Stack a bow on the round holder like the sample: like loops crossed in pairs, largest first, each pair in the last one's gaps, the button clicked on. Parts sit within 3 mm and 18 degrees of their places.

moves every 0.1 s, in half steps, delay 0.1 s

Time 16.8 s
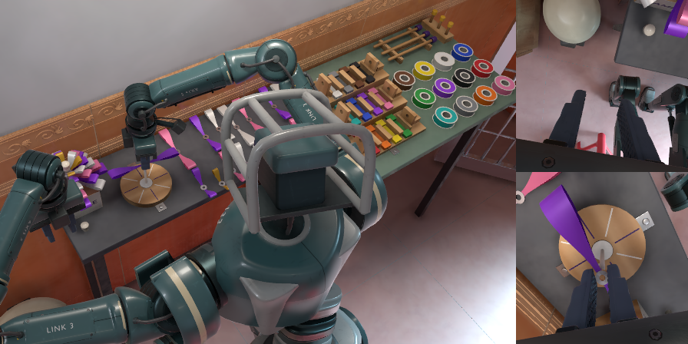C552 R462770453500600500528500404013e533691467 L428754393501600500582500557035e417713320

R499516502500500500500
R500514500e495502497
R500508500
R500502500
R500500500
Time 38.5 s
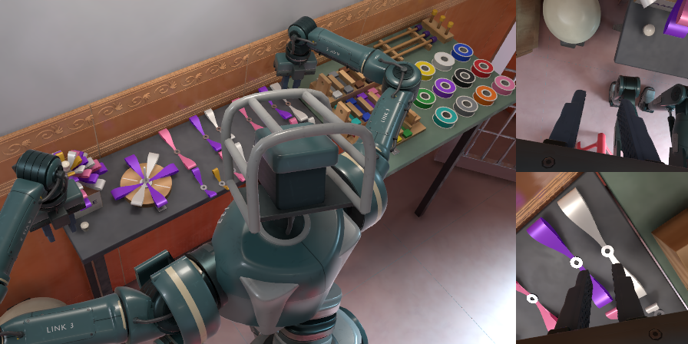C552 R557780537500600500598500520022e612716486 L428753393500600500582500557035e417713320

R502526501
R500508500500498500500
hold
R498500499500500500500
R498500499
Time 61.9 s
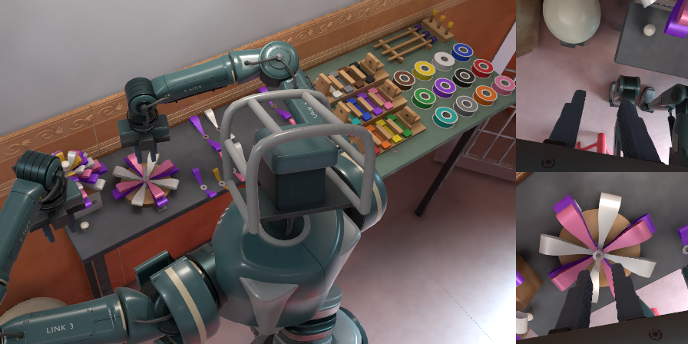C552 R464766457500600500596500527022e536698475 L428754393501600500582499557035e417713320

R574516593e578506545
R574526593500502500500e579514541
R575526592
R575526592
R572530589
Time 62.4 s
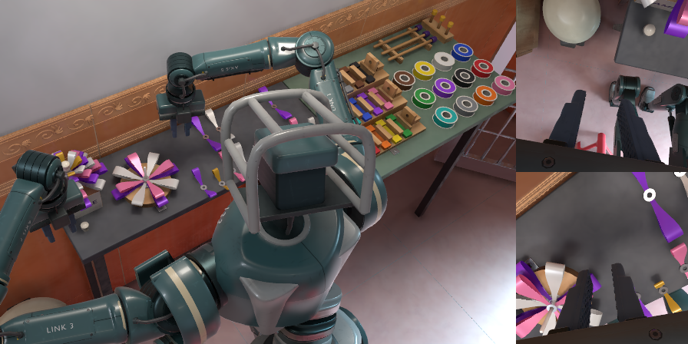C552 R484769481499600500596501527022e558699486 L428754393501600500582499557035e417713320

R559546573
R543562554
R524558529e510524510
R509546511500502500500e499514504
R500524500
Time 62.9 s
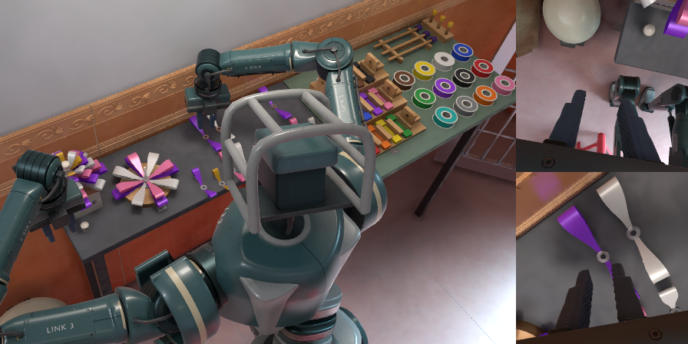C552 R497782499500600500596500526022e570707491 L428753393501600500582500557035e417713320

hold
hold
hold
hold
R499522502500496500500
R499544502500494500500
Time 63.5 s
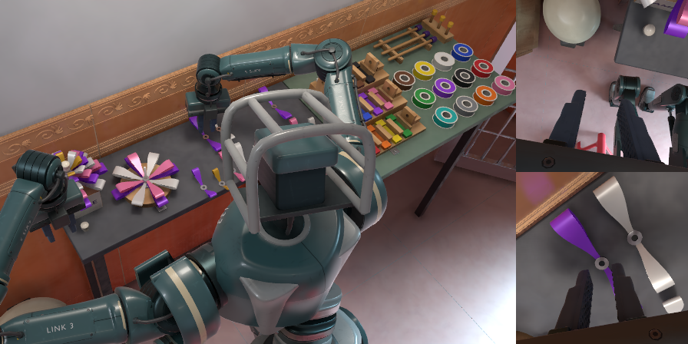C552 R497785499500600500597500526022e569708492 L428754393501600500582500557035e417713320

R500544500
R500526500500500500497
R500510500500500500496
hold
R500500500500500500497
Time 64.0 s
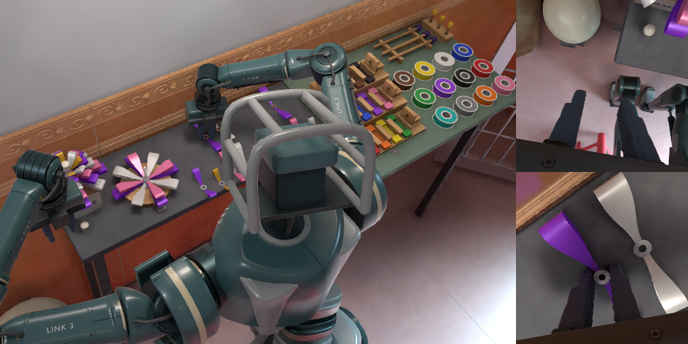C552 R497793499500600500596500528018e568712492 L428753393500600500582500557035e417713320

hold
R500500500500500500497
R500498500
R500486500
R500468500500500500496
R498440499500500500508
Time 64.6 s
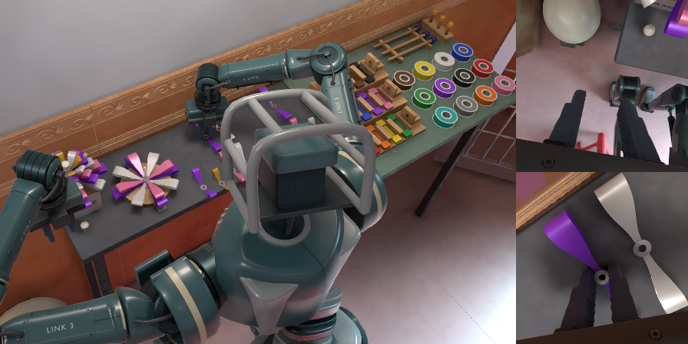C552 R497792499500600500596500528015e568712492 L428754393501600500582500557035e417713320

R498418496
R489404485500508500500e499452484
R474404467500516500500e485448480
R454430441501528498500e460456477
R437462422500540497500e438466474
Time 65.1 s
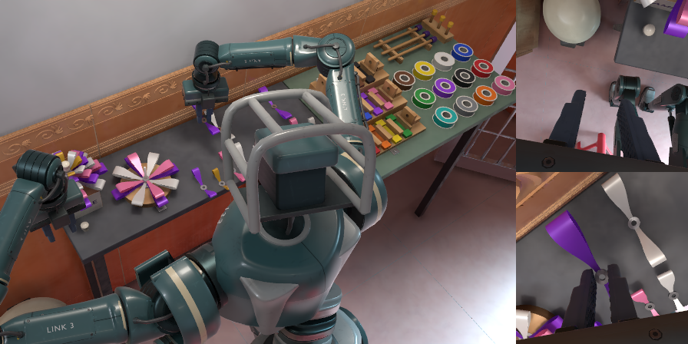C552 R495770495499600500597501523014e569702489 L428753393500600500582500557035e417713320

R427486410498546499500e425476472
R425498408499548502500e423480468
R426504407500548500500
R427504410500548500500
R430502415502544501500
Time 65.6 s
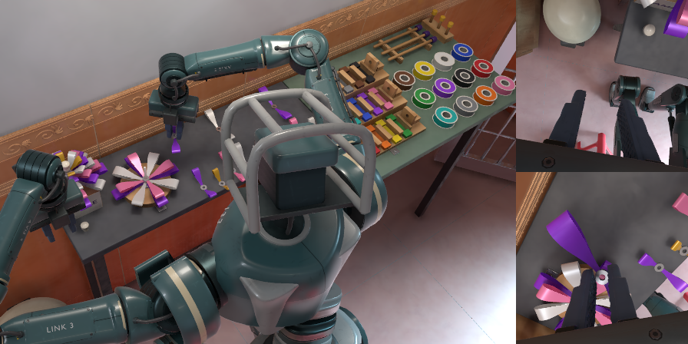C552 R476766472501600500598499482014e549695480 L428753393500600500582500557035e417713320

R440502426500538503500
R454502443499528502500
R470502462499520502508
R485500482500510500500
hold
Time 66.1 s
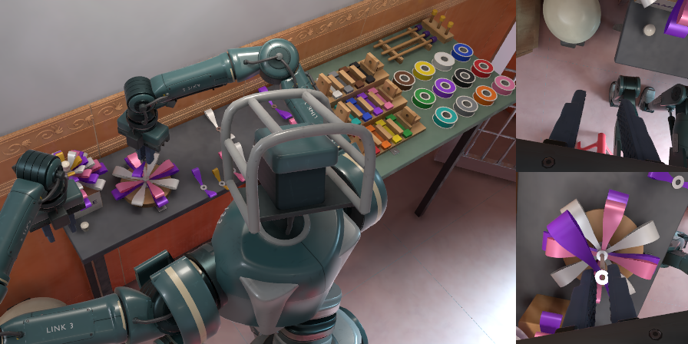C552 R462766454500600500588500453014e534694470 L428754393500600500582500557035e417713320

hold
hold
hold
hold
R502516501
R502530501e497506500
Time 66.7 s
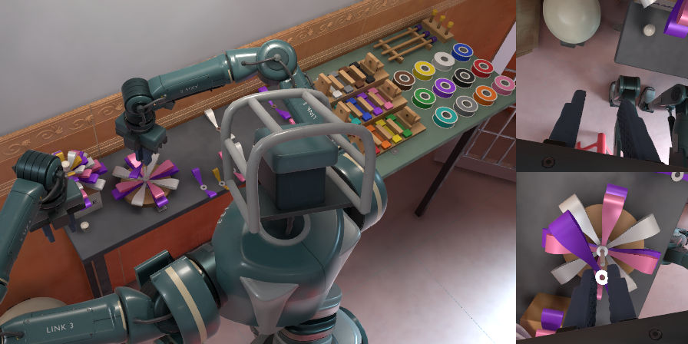C552 R462766453500600500588500452013e533694470 L428753393500600500582500557035e417713320

R500530500
R500520500
R500516500
R500514500
R500510500
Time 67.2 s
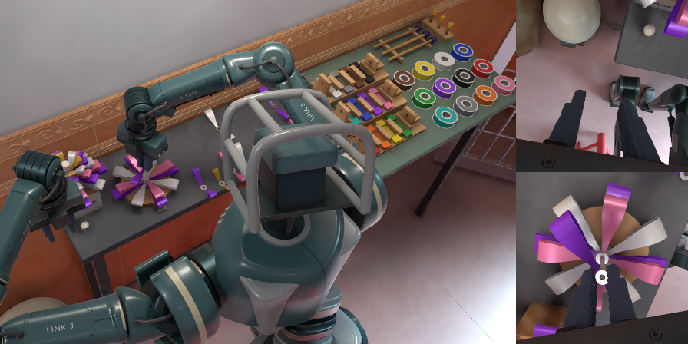C552 R462773454500600500588500452013e532696470 L428753393501600500582500557035e417713320

hold
hold
hold
R500516500
R500534500
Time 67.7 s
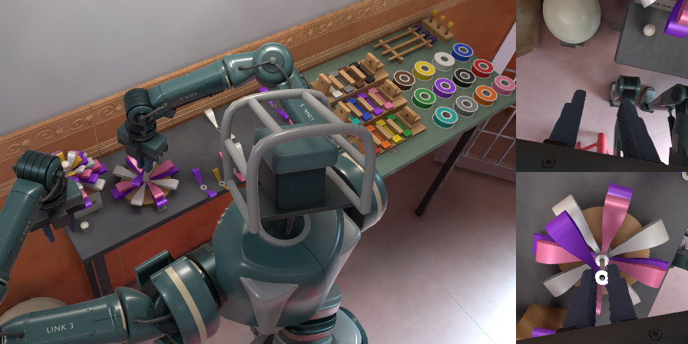C552 R462774454500600500588500452013e532697470 L428753393500600500582500557035e417713320

R500540500
R500534500
R500524500
R499514502500502500510
R499504502500502500506
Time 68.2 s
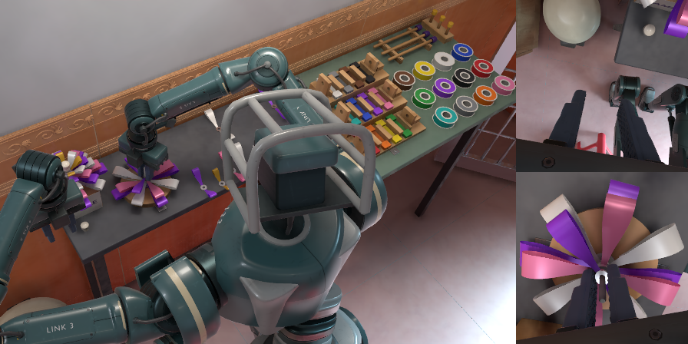C552 R462782454500600500588500452013e530701471 L428753393500600500582500557035e417713320

hold
hold
R500496500
R501478498
R501454498
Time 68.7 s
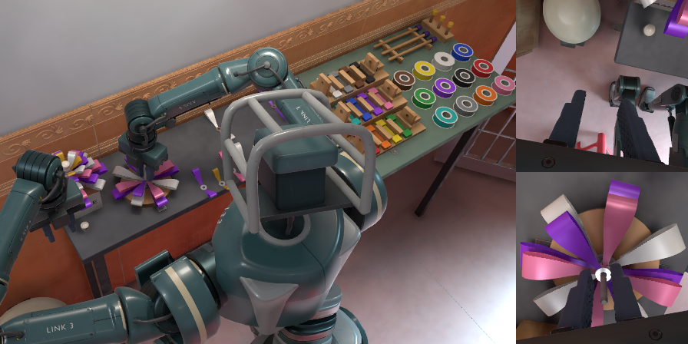C552 R462782454500600500587500451019e530701471 L428754393501600500582500557035e417713320

R503424502500498500500
R512408511500496500503e529454496
R540428538500490500500
R570462564500482500500
R587492581500478500500
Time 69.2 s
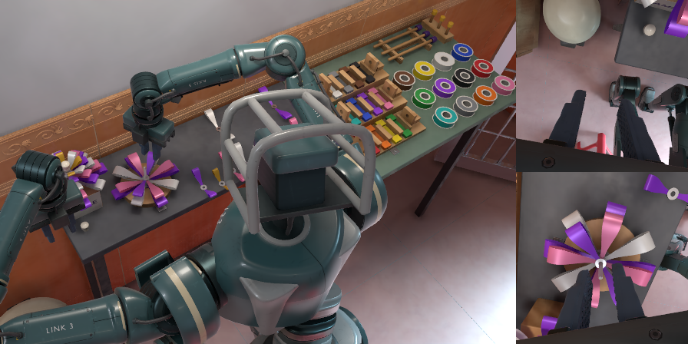C552 R467764459500600500590500456022e537692472 L428754393501600500582499557035e417713320

R594508585500476500500
R592514584498476499500e595512542
R592514584498478499500e594514534
R591512586500478500500e594516527
R591512586500476500500
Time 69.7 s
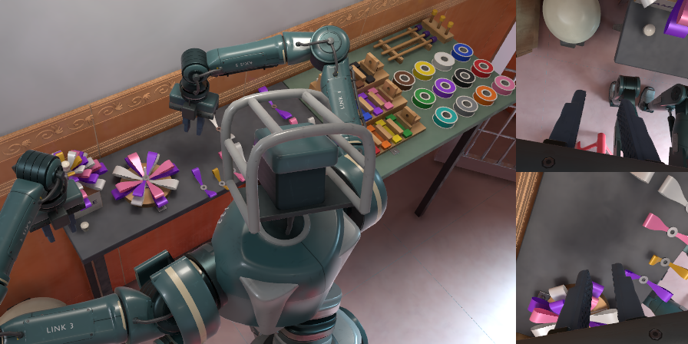C552 R492766482499600499597500476022e563694485 L428754393501600500582499557035e417713320

R592514584501476498500
R591514583501478498500
R590512585500478500500e580526505
R591512586500476500500e573524500
R591512586501476498500e568528497
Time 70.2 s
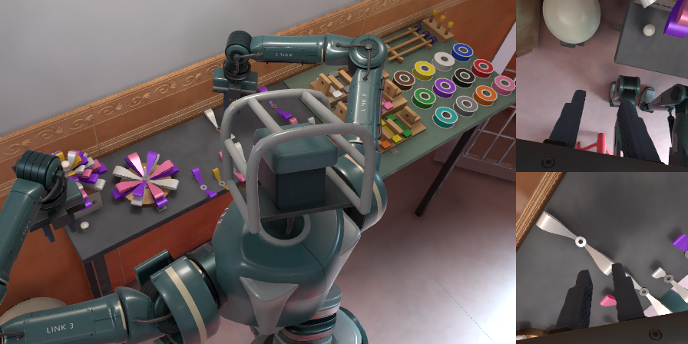C552 R517769505499600499600501498022e587701489 L428753393501600500582499557035e417713320

R590514585501476498500e559530495
R590514585500476500500e553528493
R588518584502476501500e544534497
R574536569500480500500e536542498
R556556552501486498500
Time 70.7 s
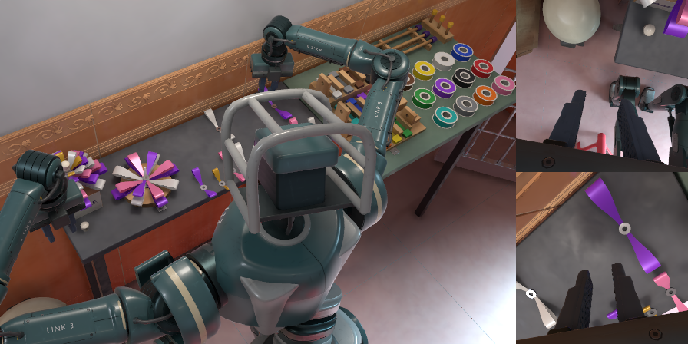C552 R541774528499600500598501519022e603710488 L428754393500600500582500557035e417713320

R531556529501492498500
R510544510
R500526503
hold
hold
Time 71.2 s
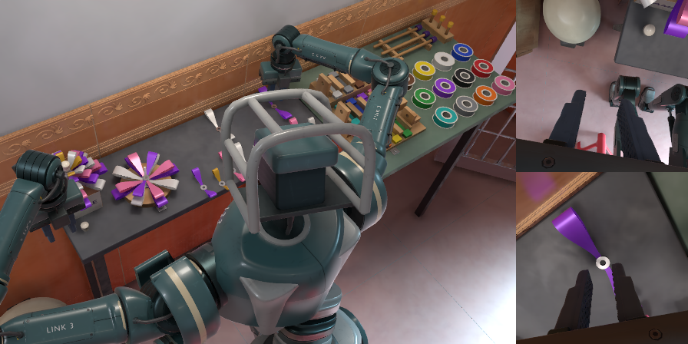C552 R546785533500600499597500524022e605716489 L428753393501600500582500557035e417713320

hold
hold
R500522500500498500500
R502544501
R502542501500498500500
R502524501500498500497
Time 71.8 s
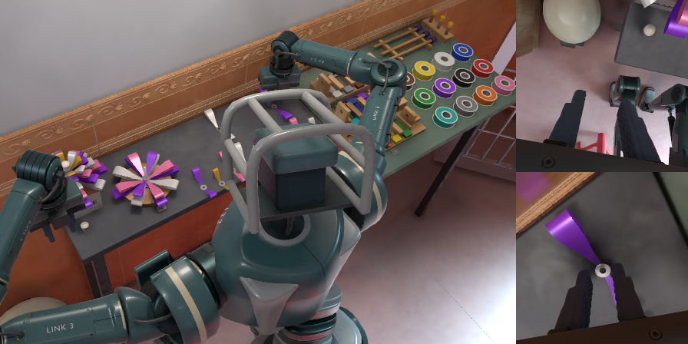C552 R547791533500600499597500525022e605718489 L428754393500600500582500557035e417713320

R500510500
R500504500500500500496
hold
R500500500500500500497
hold
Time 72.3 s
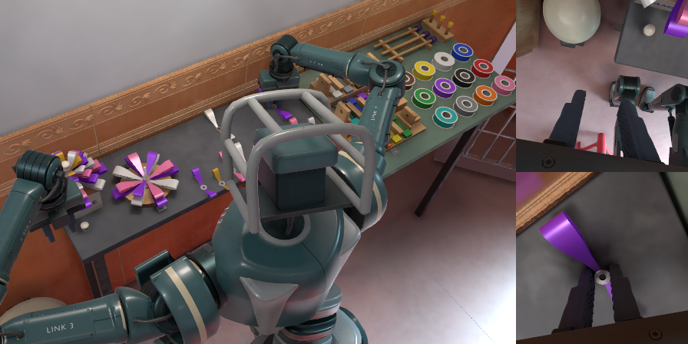C552 R547793533500600500597500526016e605719490 L428753393500600500582500557035e417713320

hold
hold
R500498500
R500484500500500500497
R500464500500500500496
R500434500502500501508
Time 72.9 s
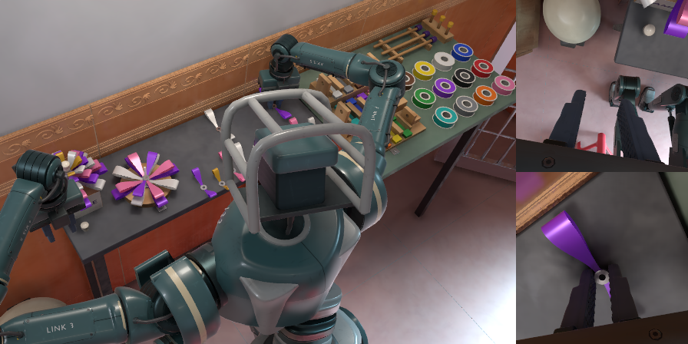C552 R547792533500600500597500526015e605719490 L428754393501600500582500557035e417713320

R496412495e506468492
R481400482500496500500e495460494
R460404462498490499500
R436434441498482499500
R419470424498478499500
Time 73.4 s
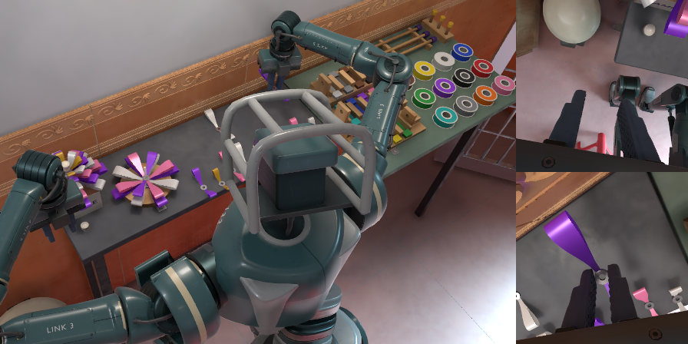C552 R542769530500600500596500529014e605711488 L428754393501600500582500557035e417713320

R410492415500476500500e453476508
R409500414500474500500
R408500416500474500500
R408502416499476502500
R408502416499476502500e424480503
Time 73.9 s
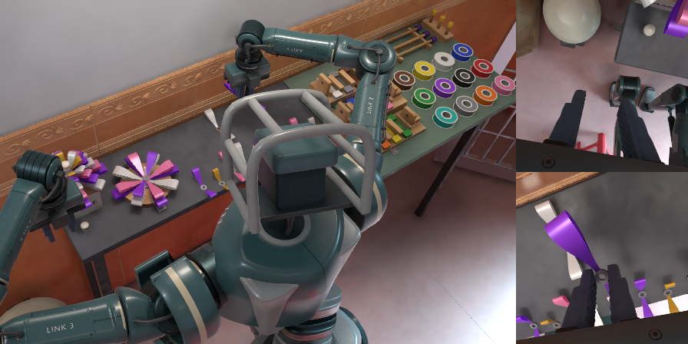C552 R519765508501600500587499550014e592705490 L428753393500600500582500557035e417713320

R409502414500476500500e415480499
R408500416500476500508e411484494
R408502416500474500500e408490489
R408502416499474502500e404492484
R408502416499476502500e404494477
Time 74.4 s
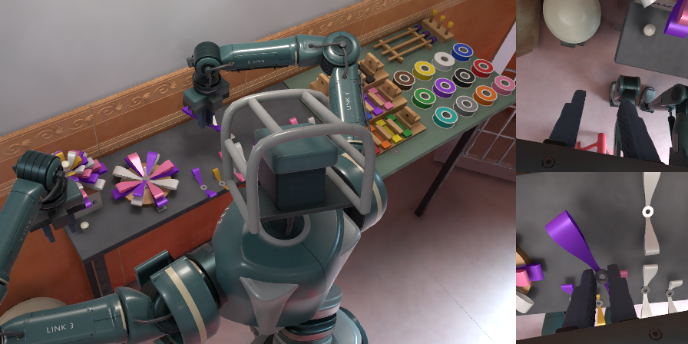C552 R494766484501600500573499568014e568701489 L428754393500600500582500557035e417713320

R408500416499476502500e401498470
R409502417500476500500e402502463
R416502421500476500500
R425500430502480501500
R442500447500484503500
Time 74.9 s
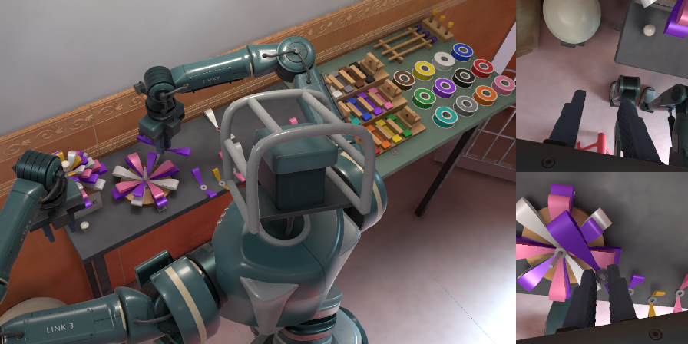C552 R470766462501600500556500583013e542700480 L428753393500600500582500557035e417713320

R461500465499490502500
R481500485
R493500495500498500500
hold
hold
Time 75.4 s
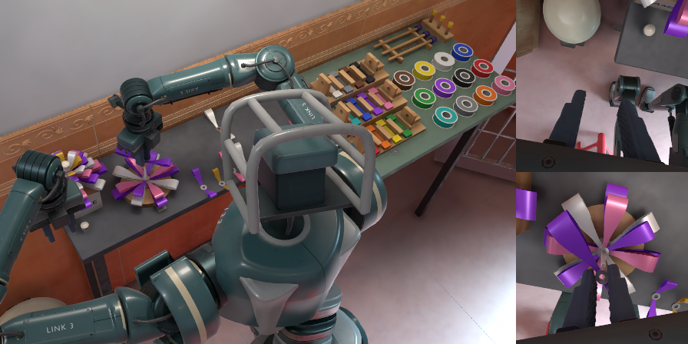C552 R461766453500600500549500587013e533702474 L428754393500600500582500557035e417713320

R502516501
R502530501
R502530501
R500520500
R500516500
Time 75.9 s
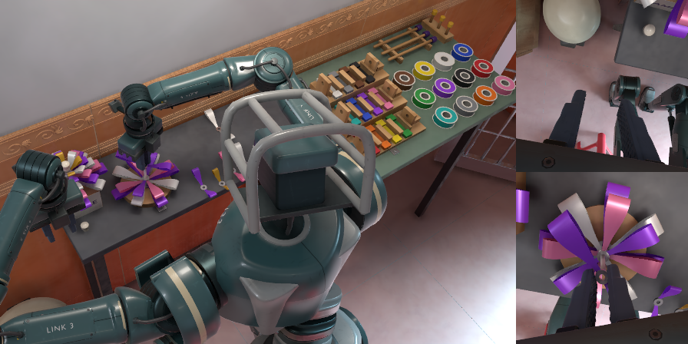C552 R461771453500600500548500587013e532704475 L428754393501600500582500557035e417713320

R500516500
R499510502
hold
R500500500
hold
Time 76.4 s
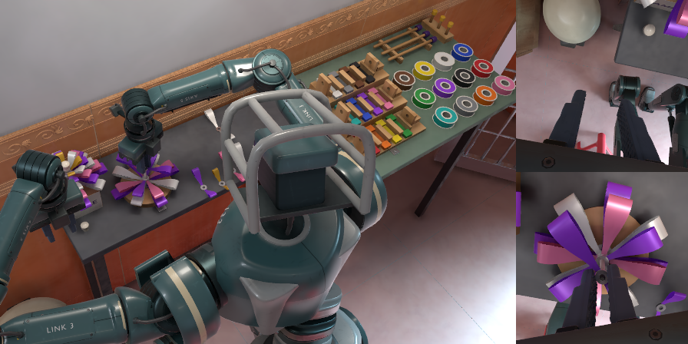C552 R461774454500600500548500587013e532706475 L428753393501600500582500557035e417713320

R500502500
R500514500
R500528500e497506500
R500534500
R500530500
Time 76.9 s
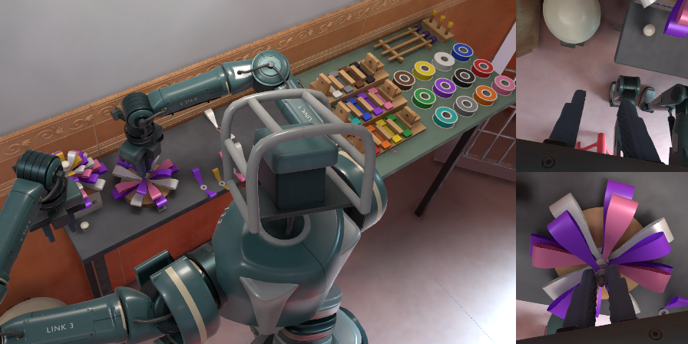C552 R461778453500600500548500587013e532707475 L428753393500600500582500557035e417713320

R500520500
R500510500500500500510
R500504500500500500506
hold
hold
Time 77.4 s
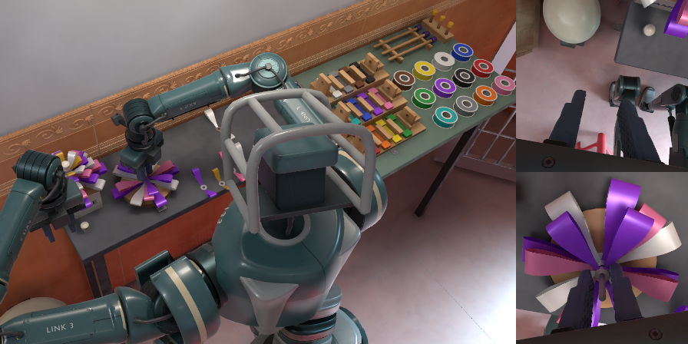C552 R461781453500600500548500588019e531709476 L428754393500600500582500557035e417713320

R500496500
R500476500
R503450500500500500503
R512420504500504500500
R532408510500512500500
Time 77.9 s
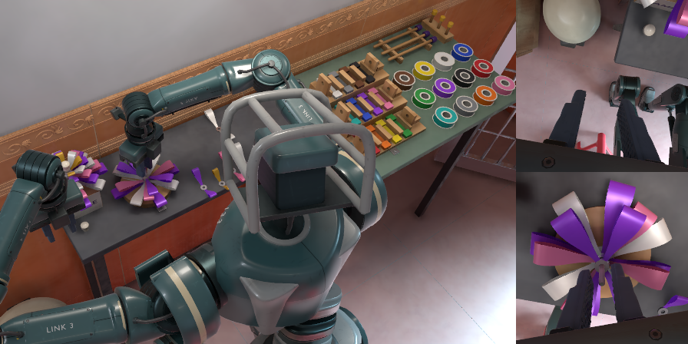C552 R462774453500600500549500587022e532706475 L428754393501600500582500557035e417713320

R570442525500526500500e570454525
R606488537500540500500e601468541
R624516543500546500500e614484546
R625522544498548499500e621494541
R624524543498548499500e620500531
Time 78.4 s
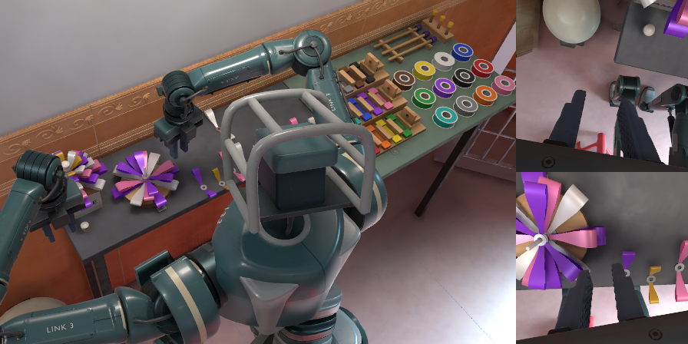C552 R485766462499600500573500569022e553697483 L428753393501600500582499557035e417713320

R625524544500546497500e624506521
R627524542500546497500e628512512
R622528542500546500500
R604544536500540500500
R584562530500532497500
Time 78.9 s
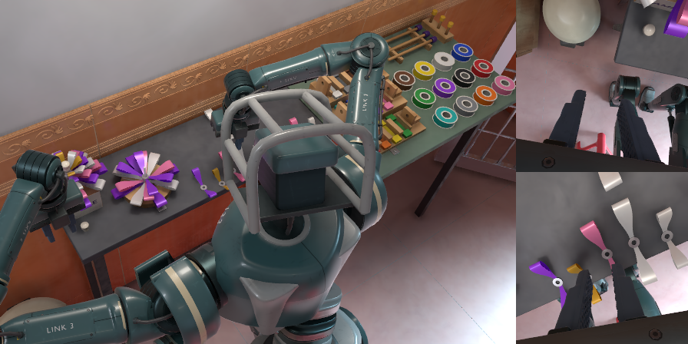C552 R518773474499600500595501532022e587700488 L428753393501600500582499557035e417713320

R551564518500518497500
R520552507
R503528502
R500510500
hold
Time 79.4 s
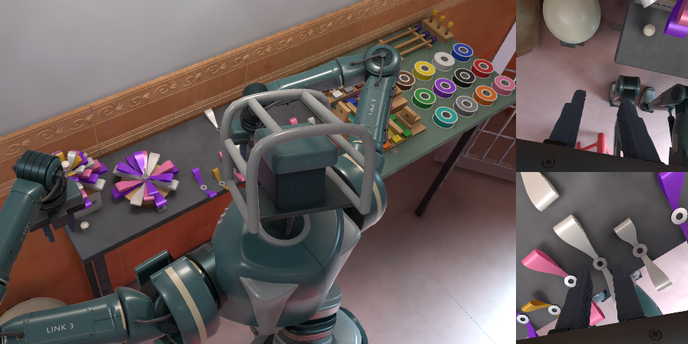C552 R527785477500600500598500521022e598708489 L428754393501600500582500557035e417713320

hold
R482488495500494500500e480484501
R460474487500488500500
R436458480500478500500
R421450474500472500500
R405446468500466500500e404464494
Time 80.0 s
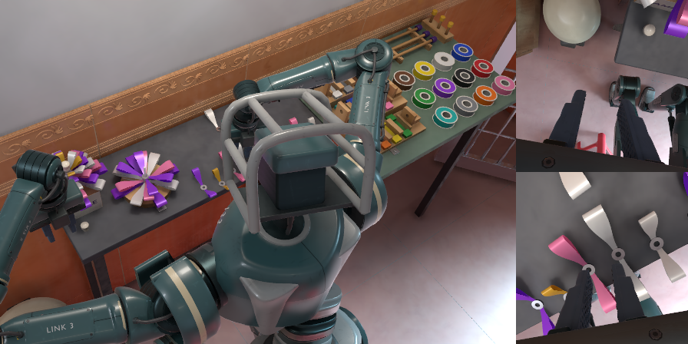C552 R519780474500600500595500530022e590704490 L428753393500600500582500557035e417713320

R397450462500464500500e394468487
R388462461502464501500e389480484
R385474461500464500500e386492478
R384486460500466500500e386500471
R385494458499468502500e389510466
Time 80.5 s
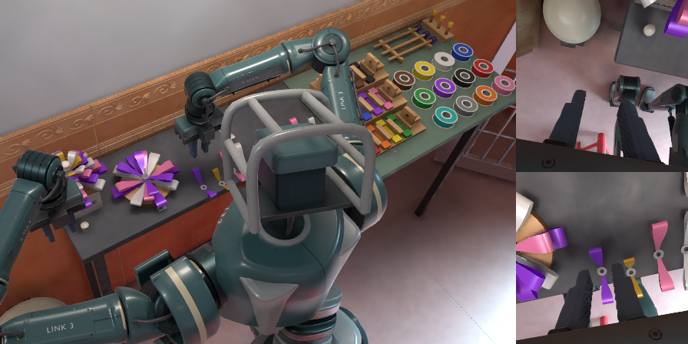C552 R491768464501600500581499559022e561697486 L428753393500600500582500557035e417713320

R390500462500470503500
R403500468500472503500
R427502476502478501500
R452500486502486501500
R476500493
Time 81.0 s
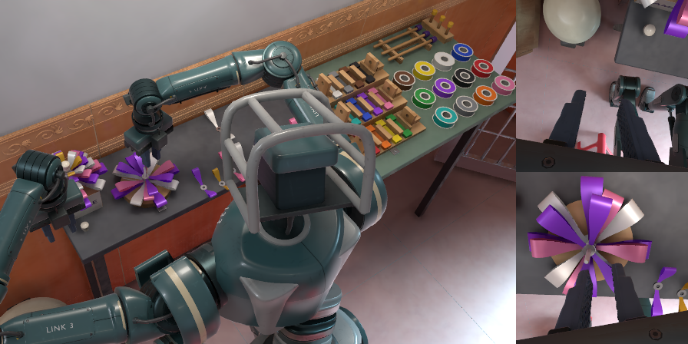C552 R464768454501600500562500578022e535701476 L428754393500600500582500557035e417713320

hold
R499500502499500502500
R500500503
hold
R500504500
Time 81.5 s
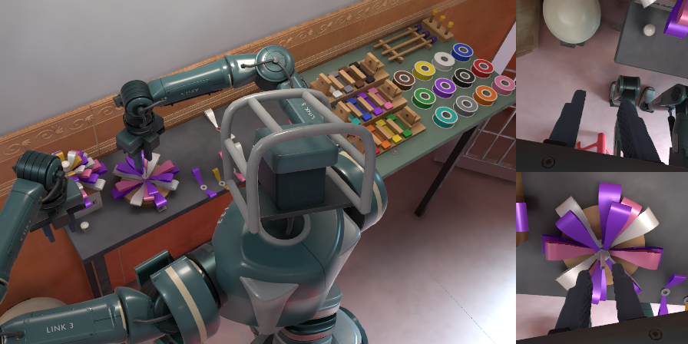C552 R461768453500600500560500580022e533702474 L428754393500600500582500557035e417713320

R500516500
R502532501
R502546501
R499552502
R500548500e491514499
